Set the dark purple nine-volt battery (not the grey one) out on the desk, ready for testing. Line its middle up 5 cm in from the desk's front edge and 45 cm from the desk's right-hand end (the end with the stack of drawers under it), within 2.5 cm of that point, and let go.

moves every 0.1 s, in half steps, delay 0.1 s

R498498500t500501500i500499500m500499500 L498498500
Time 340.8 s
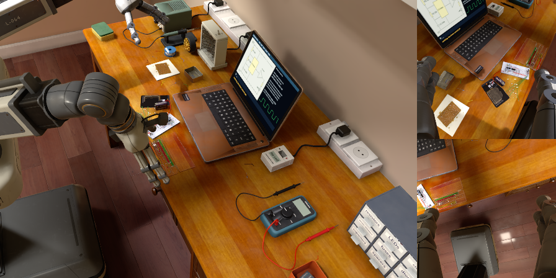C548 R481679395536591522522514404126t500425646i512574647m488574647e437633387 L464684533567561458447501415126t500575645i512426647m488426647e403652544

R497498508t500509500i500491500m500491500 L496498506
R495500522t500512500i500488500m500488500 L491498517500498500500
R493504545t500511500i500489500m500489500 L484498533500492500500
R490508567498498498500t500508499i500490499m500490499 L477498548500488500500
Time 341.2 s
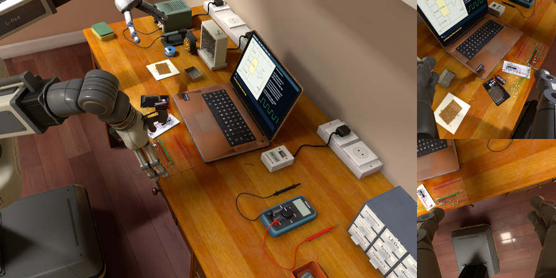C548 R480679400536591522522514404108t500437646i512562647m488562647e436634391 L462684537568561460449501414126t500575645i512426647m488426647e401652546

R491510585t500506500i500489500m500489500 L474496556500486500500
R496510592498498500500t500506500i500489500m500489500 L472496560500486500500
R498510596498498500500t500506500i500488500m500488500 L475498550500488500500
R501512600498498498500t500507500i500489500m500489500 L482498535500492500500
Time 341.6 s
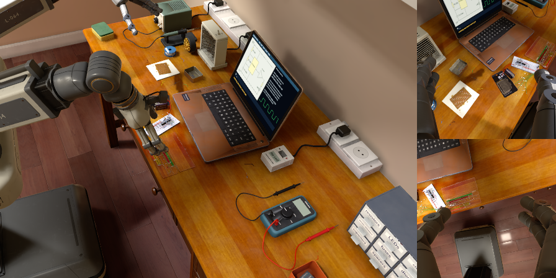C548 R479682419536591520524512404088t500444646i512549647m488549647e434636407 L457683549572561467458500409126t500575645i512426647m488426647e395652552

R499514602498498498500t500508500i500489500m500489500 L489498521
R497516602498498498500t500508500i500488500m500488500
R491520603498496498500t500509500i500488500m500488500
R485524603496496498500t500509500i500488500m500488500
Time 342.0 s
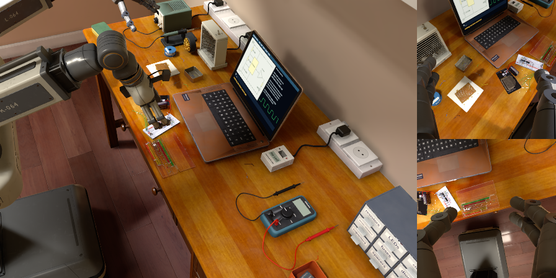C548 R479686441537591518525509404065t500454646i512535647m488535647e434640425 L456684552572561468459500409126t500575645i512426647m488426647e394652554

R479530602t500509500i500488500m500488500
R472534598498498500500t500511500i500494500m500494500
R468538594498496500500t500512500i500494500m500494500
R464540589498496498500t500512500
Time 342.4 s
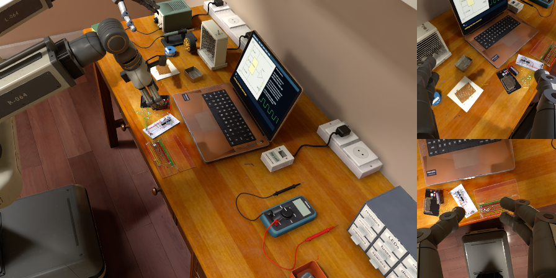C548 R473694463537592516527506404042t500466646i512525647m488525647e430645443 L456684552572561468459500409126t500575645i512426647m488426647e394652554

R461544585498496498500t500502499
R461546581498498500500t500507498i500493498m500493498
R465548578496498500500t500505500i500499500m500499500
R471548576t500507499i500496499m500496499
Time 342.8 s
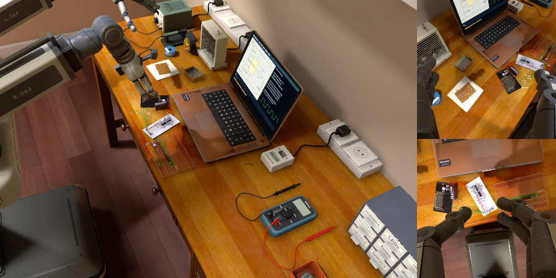C548 R466704481538592514529502404028t500474645i512520646m488520646e424653458 L456684552572561468459500409126t500575645i512426647m488426647e394652554

R477550576498498498500t500511497i500493498m500493498
R485554575498496498500t500501500i500502500m500502500
R493558573
R500564568500498500500
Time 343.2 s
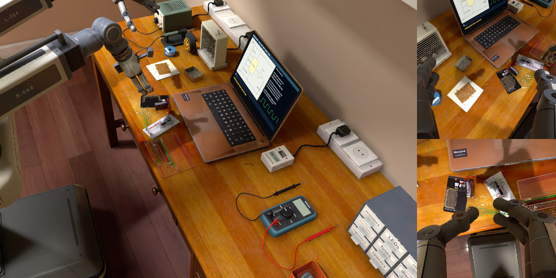C548 R463717497538592513531500405023t500479644i512519646m488519646e422663472 L456684552572561468459500409126t500575645i512426647m488426647e394652554

R506562556i500503501m500503501
R510556537
R511544521
R511532511
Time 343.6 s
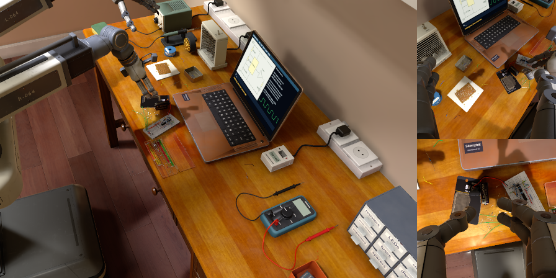C548 R465729507538592512531500405028t500477645i512522647m488522647e425673481 L456684552572561468459500409126t500575645i512426647m488426647e394652554

R506518504
hold
hold
hold
hold
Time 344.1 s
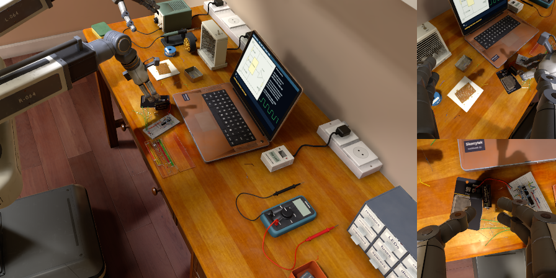C548 R466732507538592513531500405028t500477645i512522647m488522647e426675481 L456684552572561468459500409126t500575645i512426647m488426647e394652554

hold
R498494498 L498494498
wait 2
R500500498
R504512498
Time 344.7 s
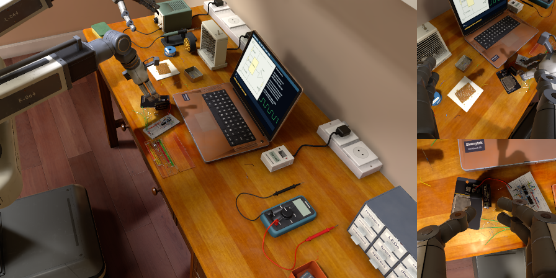C548 R466732507538592513531500405028t500477645i512522647m488522647e425675481 L456683552572561468459500409126t500575645i512426647m488426647e394652554

R510528499500498500500
R516542503 L500498498
R518548505500498500500
R516542505
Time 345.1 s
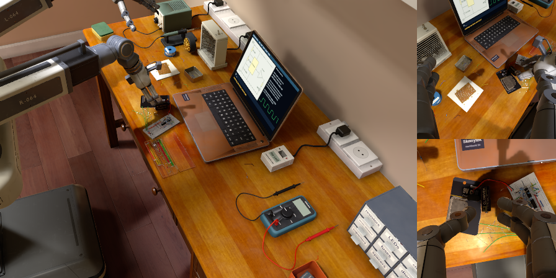C548 R468739508538592513532500405028t500477645i512522647m488522647e429682482 L456683551572561468459500409126t500575645i512426647m488426647e394652554

R512530503
R508518501
R504510500
R502504500
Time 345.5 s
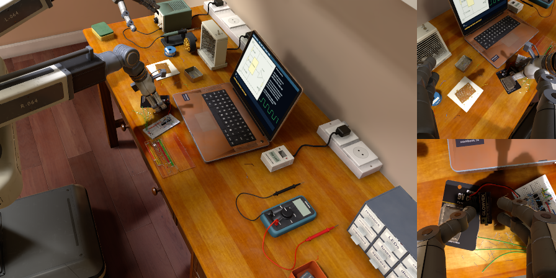C548 R471745508538592513533500405028t500477645i512522647m488522647e431686483 L456683551572561468459500409126t500575645i512426647m488426647e394652554

hold
R500498498
hold
Rt500503501i500496500m500496500
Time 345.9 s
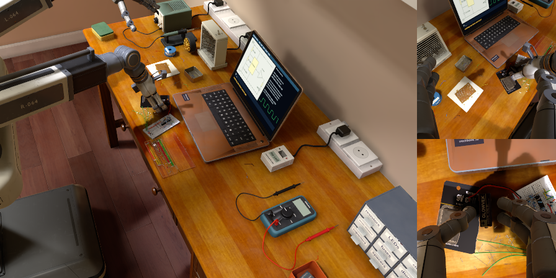C548 R471746508538592513533500405028t500477645i512522647m488522647e431686483 L456683551572561468459500409126t500575645i512426647m488426647e394652554

Rt500504501i500495500m500495500
Rt500504500i500495500m500495500
Rt500506500i500495500m500495500
Rt500506500i500495500m500495500
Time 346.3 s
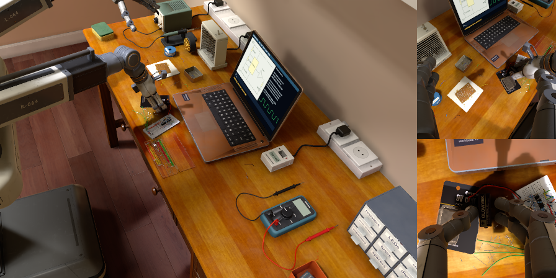C548 R471746508538592513533500405019t500481646i512518647m488518647e431686483 L456683551572561468459500409126t500575645i512426647m488426647e394652554

Rt500505500i500495500m500495500
Rt500501500i500498500m500498500
Rt500504498i500497499m500497499
Rt500507497i500495498m500495498
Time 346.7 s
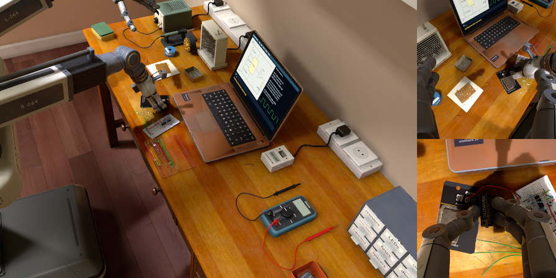C548 R471746508538592513533500405014t500484646i512515647m488515647e431686483 L456683551572561468459500409126t500575645i512426647m488426647e394652554

Rt500510496i500493497m500493497
hold
Rt500510496m500493497
hold
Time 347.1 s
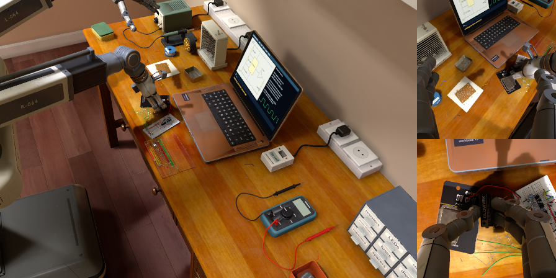C548 R471746508538592513533500405012t500485645i512514647m488514647e431686483 L456683551572561468459500409126t500575645i512426647m488426647e394652554

hold
R498484496
R497468488
R504456470
R515450449
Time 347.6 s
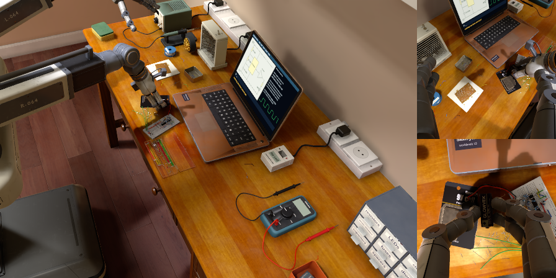C548 R471741505538592513533500405012t500485645i512514647m488514646e431682480 L456683552572561468459500409126t500575645i512426647m488426647e394652554

R529458428500504500500
R542472413500510500500
R550488409500512500500
R552498408500512500500
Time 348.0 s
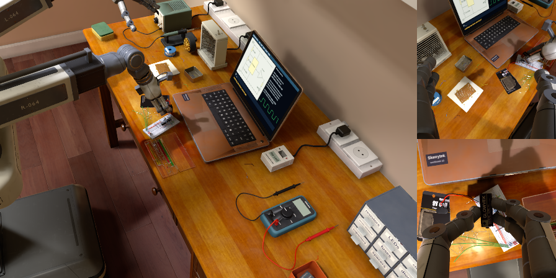C548 R480735488538592511527501404012t500485645i512514647m488514646e437677466 L456683551572561468459500409126t500575645i512426647m488426647e394652554

R552502408500514498500
R554504408498516498500
R554506408498516500500
R552508408500516500500
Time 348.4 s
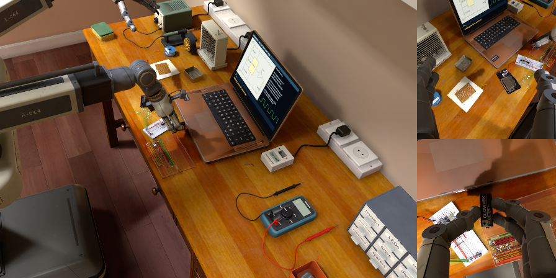C548 R492736469539592507517500401012t500485645i512514647m488514646e446678453 L456683551572561468459500409126t500575645i512426647m488426647e394652554

R550508409500518500500
R550506409500518498500
R548506407500518498500
R544506403498518500500
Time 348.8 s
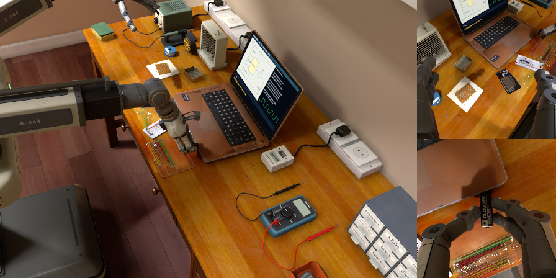C548 R503738448540592502504501400012t500485645i512514647m488514646e455680439 L456683551572561468459500409126t500575645i512426647m488426647e394652554

R540506401498516500500
R536506401500516500500
R530506400500516498500
R523506396498514498500
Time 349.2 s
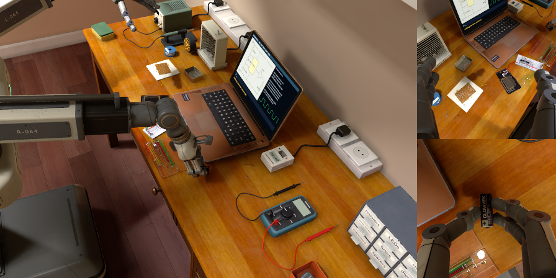C548 R511740427540592497491501400012t500485645i512514647m488514646e462681425 L456683551572561468459500409126t500575645i512426647m488426647e394652554

R513506395498512500500
R507506397500510500500
R500506402500508500500
R492506410
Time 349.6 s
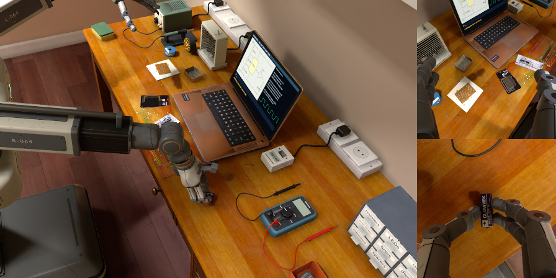C548 R513742405539592494484501401012t500485645i512514647m488514646e464683408 L456683551572561468459500409126t500575645i512426647m488426647e394652554

R491508430
R491510452
R494510470
R495508482
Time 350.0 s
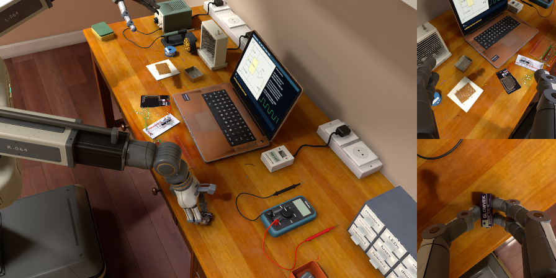C548 R511745393539592494484500401012t500485645i512514647m488514646e463685399 L456683551572561468459500409126t500575645i512426647m488426647e394652554

R495506490
R498506494
hold
hold
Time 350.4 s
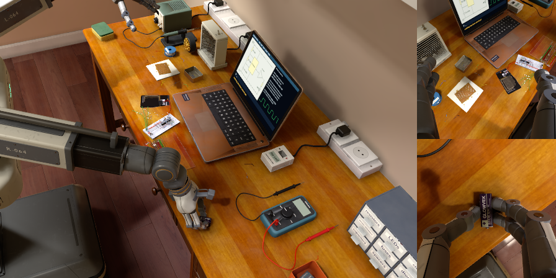C548 R511746392539592494484500401013t500485645i512514646m488514646e462686398 L456683551572561468459500409126t500575645i512426647m488426647e394652554

Rt500507497i500495498m500495498
R498498500t500502499i500498499m500498499
R498496500t500499500i500501500m500501500
R498494500t500498500i500502500m500502500
R498484500t500497500i500503500m500503500
R494474500t500496500i500504500m500504500
R488460503t500489500i500512500m500512500
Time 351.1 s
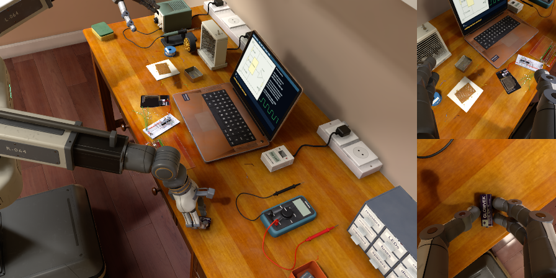C548 R510744392539592494484500401019t500481646i512517646m488517646e462684398 L456683551572561468459500409126t500575645i512426647m488426647e394652554

R482446503t500482500i500518500m500518500
R474434504
R470430504
R466432506
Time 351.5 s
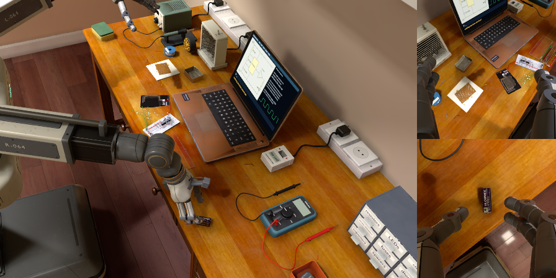C548 R505731393539592494484500401052t500464646i512534647m488534647e457674399 L456683551572561468459500409126t500575645i512426647m488426647e394652554

R466438506
R472452504
R480468501
R490482501
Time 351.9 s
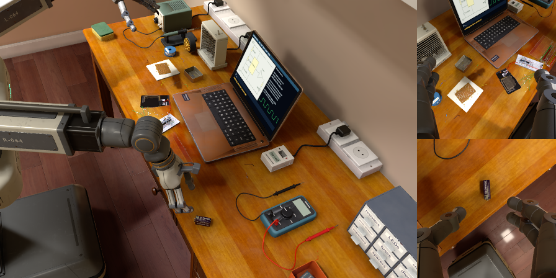C548 R500721394539592494484500401055t500463646i512535647m488535646e451666400 L456683551572561468459500409126t500575645i512426647m488426647e394652554

hold
R500498500
hold
hold
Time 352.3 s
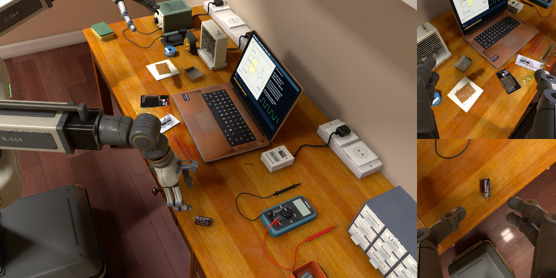C548 R499720394539592494484500401055t500463646i512535647m488535646e451665400 L456683551572561468459500409126t500575645i512426647m488426647e394652554

hold
hold
hold
hold
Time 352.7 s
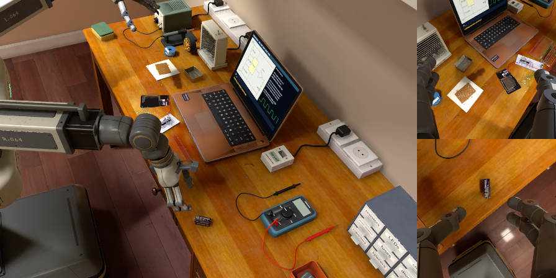C548 R499720394539592494484500401055t500463646i512535647m488535646e451665400 L456683551572561468459500409126t500575645i512426647m488426647e394652554

hold
hold
hold
hold
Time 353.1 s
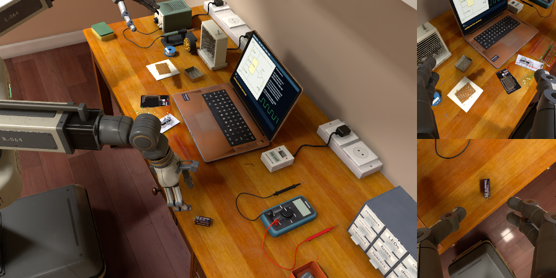C548 R499720394539592494484500401055t500463646i512535647m488535646e451665400 L456683551572561468459500409126t500575645i512426647m488426647e394652554

done
